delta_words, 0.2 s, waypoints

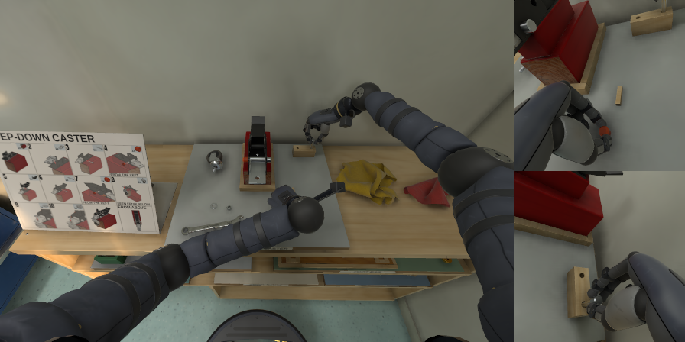R 204 506 570, 1 100 1, -86 0 51, 5, tips 16 36 124, 24 55 125, 6 58 126, -10 40 64, -21 39 58. L 104 566 329, 23 97 13, 49 0 -87, 2, tips 15 -33 124, 16 -56 125, 7 -44 72, -10 -40 63, -21 -40 57. Base. Head 0 50. Camera 607, 0 77 64, 100 0 0

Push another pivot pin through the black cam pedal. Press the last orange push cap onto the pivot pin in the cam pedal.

R up 15 tipaway 0 close 5t501513496i499495498m500493497r500500497l501500498 L up 16 tipright 1 close 2t502483494i503516493m500500497r500500497l501500498 B500500500 E499500
